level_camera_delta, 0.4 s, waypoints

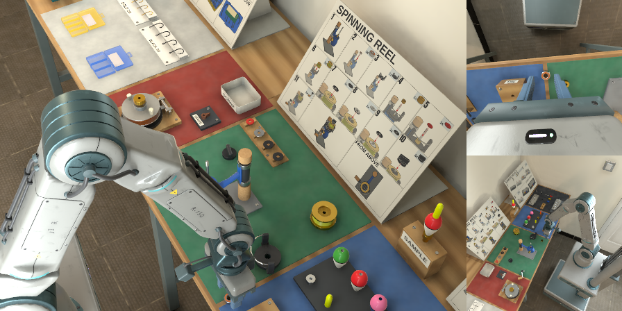R -7 1129 576, -1 100 0, -50 0 87, 40. Base. Camera 1168, 0 78 63, 100 0 0

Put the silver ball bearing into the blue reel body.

R500507504 B500500500
